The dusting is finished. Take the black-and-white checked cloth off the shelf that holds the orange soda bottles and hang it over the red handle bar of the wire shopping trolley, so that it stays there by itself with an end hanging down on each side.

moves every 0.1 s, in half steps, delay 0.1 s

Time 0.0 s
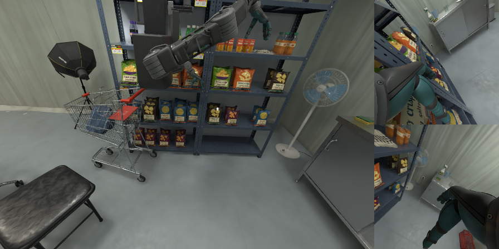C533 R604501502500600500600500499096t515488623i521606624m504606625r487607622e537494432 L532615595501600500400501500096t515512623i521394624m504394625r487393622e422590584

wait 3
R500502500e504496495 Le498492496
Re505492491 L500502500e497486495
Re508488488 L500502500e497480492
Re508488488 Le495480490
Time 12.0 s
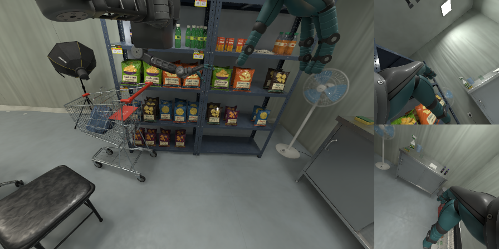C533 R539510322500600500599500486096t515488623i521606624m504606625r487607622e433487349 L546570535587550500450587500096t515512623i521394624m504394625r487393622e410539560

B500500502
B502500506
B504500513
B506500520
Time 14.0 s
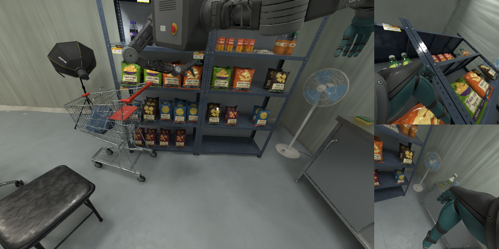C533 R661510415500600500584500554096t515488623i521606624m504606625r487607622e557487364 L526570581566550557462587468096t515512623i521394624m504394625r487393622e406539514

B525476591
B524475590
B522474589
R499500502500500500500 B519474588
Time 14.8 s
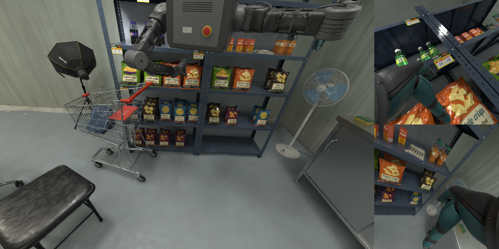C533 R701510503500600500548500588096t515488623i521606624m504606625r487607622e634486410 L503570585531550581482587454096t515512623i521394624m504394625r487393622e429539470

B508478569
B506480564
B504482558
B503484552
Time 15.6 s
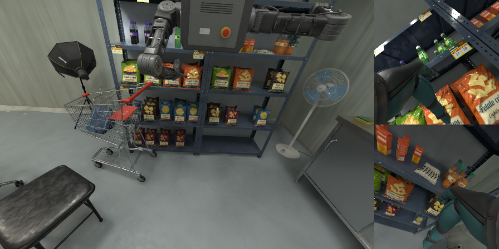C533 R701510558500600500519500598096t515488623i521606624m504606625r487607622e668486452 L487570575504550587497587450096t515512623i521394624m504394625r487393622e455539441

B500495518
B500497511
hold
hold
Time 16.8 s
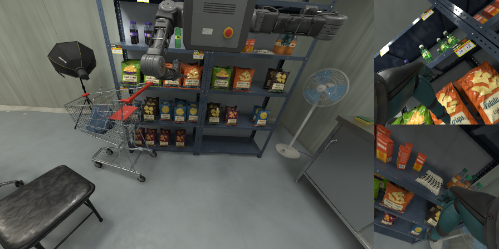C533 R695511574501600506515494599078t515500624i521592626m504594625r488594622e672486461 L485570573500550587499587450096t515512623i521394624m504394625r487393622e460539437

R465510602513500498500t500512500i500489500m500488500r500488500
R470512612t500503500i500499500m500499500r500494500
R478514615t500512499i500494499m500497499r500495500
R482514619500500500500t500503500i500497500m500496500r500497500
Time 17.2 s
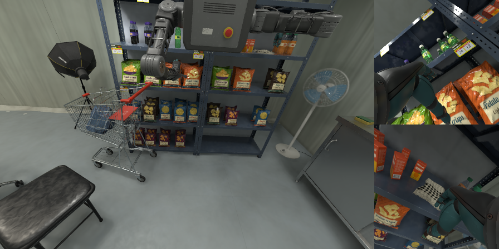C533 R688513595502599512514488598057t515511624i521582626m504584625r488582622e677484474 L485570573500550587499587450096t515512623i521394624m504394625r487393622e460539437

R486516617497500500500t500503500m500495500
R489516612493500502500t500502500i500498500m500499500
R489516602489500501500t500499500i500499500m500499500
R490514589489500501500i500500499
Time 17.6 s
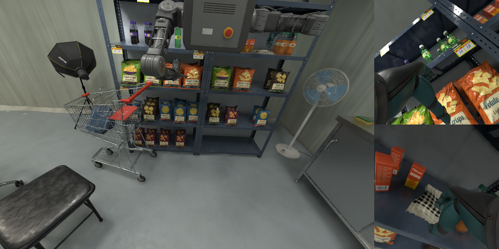C533 R686516618501600508514492599047t515517624i521578625m504580625r488579622e679482497 L485570573500550587499587450096t515512623i521394624m504394625r487393622e460539437

R490512573490500499500i500501500
R494510556492500501500e481492568
R495508540493500499500e484492549
R496504523e491492529
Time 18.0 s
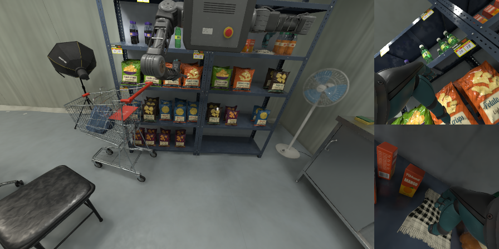C533 R684519631500600501514499599049t515515624i521579625m504579625r488579622e676482516 L485570573500550587499587450096t515512623i521394624m504394625r487393622e460539437

hold
hold
hold
hold
hold
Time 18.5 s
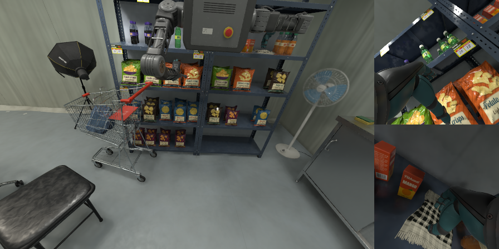C533 R684519633500600500514500599049t515515624i521579625m504579625r488579622e675481520 L485570573500550587499587450096t515512623i521394624m504394625r487393622e460539437

R499500517
R494502537
R489502559
R486502569
R485502579500498500500
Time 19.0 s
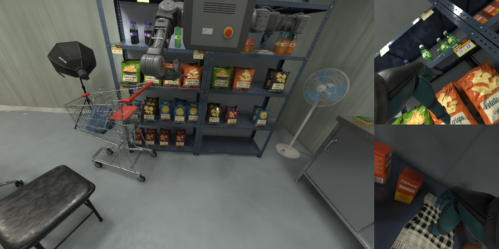C533 R683519639500600500514500599049t515515624i521579625m504579625r488579622e673481526 L485570573500550587499587450096t515512623i521394624m504394625r487393622e460539437

R484504584
R486514575
R488526561
R494538534
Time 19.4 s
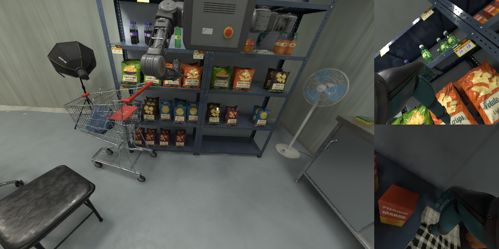C533 R680520655500600499513501599049t515515624i521579625m504579625r488579622e663481543 L485570573500550587499587450096t515512623i521394624m504394625r487393622e460539437

R498542514
R502538501
R500526500
R500514500e504498498
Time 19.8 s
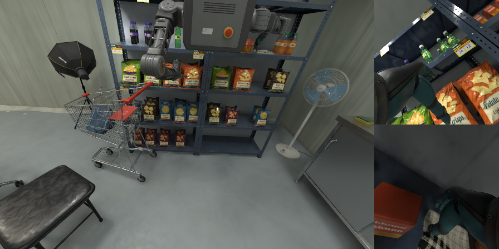C533 R679528660500600500513500599049t515515624i521579625m504579625r488579622e659484548 L485570573500550587499587450096t515512623i521394624m504394625r487393622e460539437

hold
hold
hold
R496498499t500505500i500495500m500495500r500495500
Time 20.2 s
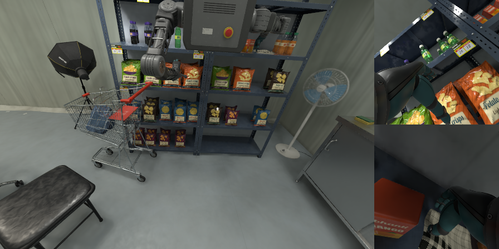C533 R679529660500600500513500599049t515515624i521579625m504579625r488579622e659483548 L485570573500550587499587450096t515512623i521394624m504394625r487393622e460539437

R493490496
R494490498t500505500i500495500m500495500r500495500
Rt500504500i500495500m500495500r500495500
R499498502t500504500i500495500m500495500r500495500
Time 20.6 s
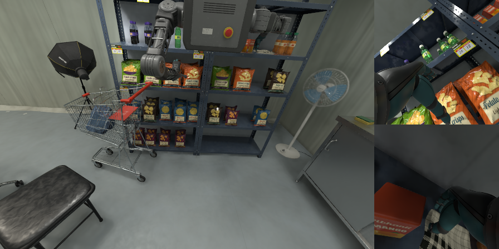C533 R678528660500600500513500599039t515519624i521573625m504574625r488574622e659483547 L485570573500550587499587450096t515512623i521394624m504394625r487393622e460539437

Ri500495500m500495500r500495500
Rt500504500i500495500m500495500r500495500
Rt500504500i500495500m500495500r500495500
Rt500504500i500495500m500495500r500495500
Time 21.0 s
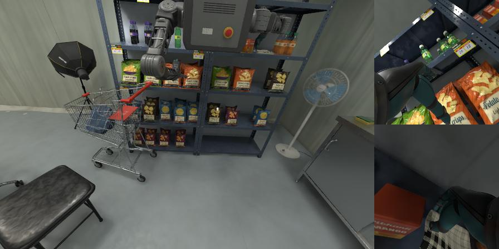C533 R678527660500600500513500599029t515524624i521567625m504567625r488568622e659483547 L485570573500550587499587450096t515512623i521394624m504394625r487393622e460539437

Rt500504500i500495500m500495500r500495500
Rt500504500i500495500m500495500r500495500
Rt500504500i500495500m500495500r500495500
Rt500505500i500495500m500495500r500495500
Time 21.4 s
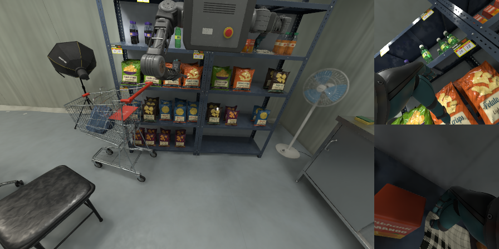C533 R678527660500600500513500599018t515528624i521561625m504561625r488562622e659483547 L485570573500550587499587450096t515512623i521394624m504394625r487393622e460539437

R501498498t500505500i500495500m500495500r500494500
R500486497t500505500i500495500m500495500r500494500
R500470494t500505500i500494500m500495500r500494500
R500452484t500505500i500494500m500495500r500494500
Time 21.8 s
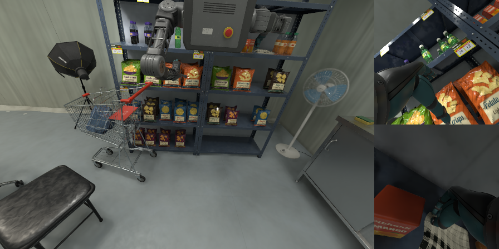C533 R678526659500600500513500599007t516534624i521555626m504555625r488555622e660482547 L485570573500550587499587450096t515512623i521394624m504394625r487393622e460539437

R500442469t499505500i500494499m500495500r500494500
R502452439t499505500i500494499m500495500r500495500
R504470409t500506500m500495500
R507488387t500507500
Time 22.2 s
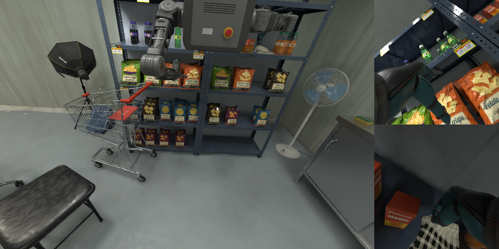C533 R678516651501600500513500599000t515537625i521551626m504550626r487548622e665480540 L485570573500550587499587450096t515512623i521394624m504394625r487393622e460539437

R505496383t501509497i499495498m500497498
R505500380t502521492i499489495m501493496
R506500379t504532486i498482492m501490494
R505498380t504536483i497482491m501489494
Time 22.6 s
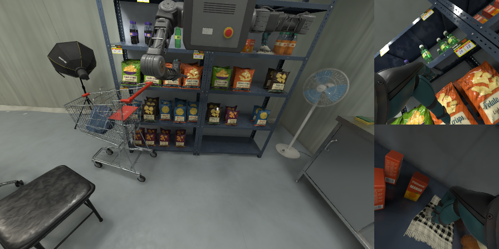C533 R679515627501600500514499599000t515537626i522547625m504548626r488547622e676481517 L485570573500550587499587450096t515512623i521394624m504394625r487393622e459539437

R504496382t504535484
R504494382e507510385
R502494381e498516388 Le503502497
R501492379e489522390
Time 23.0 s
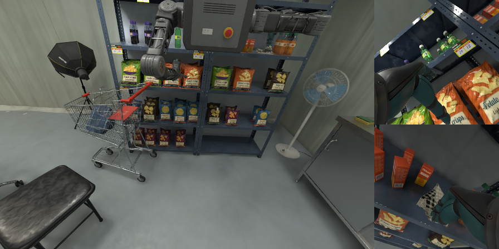C533 R680514604501600501514499599000t514539625i522548625m504548626r488547622e679482494 L485570573500550587499587450096t515512623i521394624m504394625r487393622e460539437

R499488381
R498486382
R496486381i496482491
R495486383
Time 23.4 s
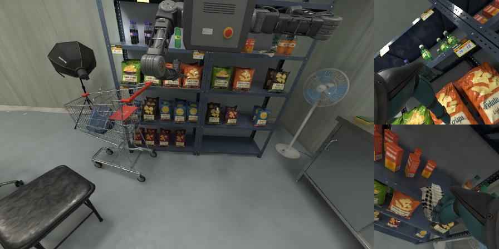C533 R679512580501600501514499599000t513540625i522548625m504548626r488547622e676486471 L485570573500550587499587450096t515512623i521394624m504394625r487393622e460539437

R492486386499498502500e454526406
R477488404499492502500e457528427
R460490427499482502500
R450494460499470502500
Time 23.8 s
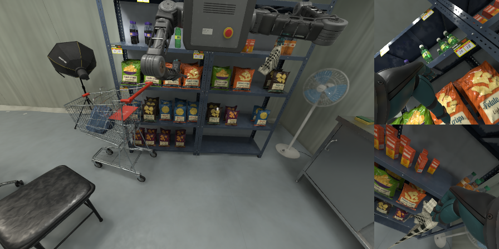C533 R675509559500600500510500599000t514540625i522549625m504549626r488547622e667491452 L485570573500550587499587450096t515512623i521394624m504394625r487393622e460539437

R446496483499462502500
R441500502499460502500
R436502511500460500500
R433504517500458500500e516504527
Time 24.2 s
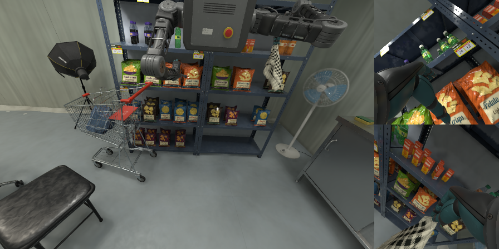C533 R664509556500600500485500599000t512540625i522547625m504550626r488547622e665493449 L485570573500550587499587450096t515512623i521394624m504394625r487393622e460539437

R433502519500458500500e520506535
R435502521500458500500
R433502519499460502500
R432502518499460502500
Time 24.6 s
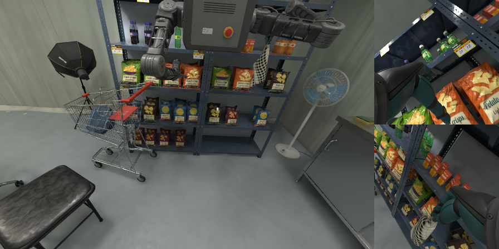C533 R651509559501600500457500590000t512541625i522547625m504550627r488547622e668494455 L485570573500550587499587450096t515512623i521394624m504394625r487393622e460539437

R432502518499460502500
R433502519500460500500
R435502518500460500500
R435502518502458501500e520492559
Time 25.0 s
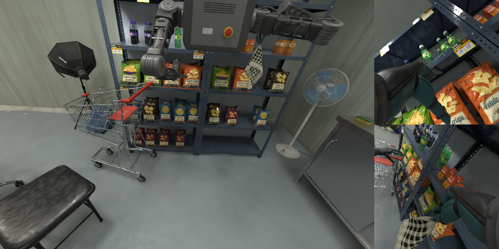C533 R637510563501600500434501575000t512541625i522547625m504550627r488547622e673491464 L485570573500550587499587450096t515512623i521394624m504394625r487393622e460539437

R433502517500458503500
R432502518500460500500
R433502519500460500500
R432502518500460500500
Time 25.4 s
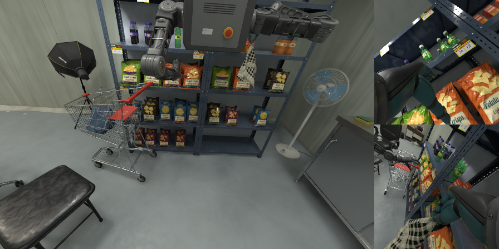C533 R624510567501600500416501554000t512541625i522547624m504550627r488547622e677489476 L485570573500550587499587450096t515512623i521394624m504394625r487393622e460539437

R435502518500460503500
R435502518502460501500
R432504518500460500500
R432504518500460500500
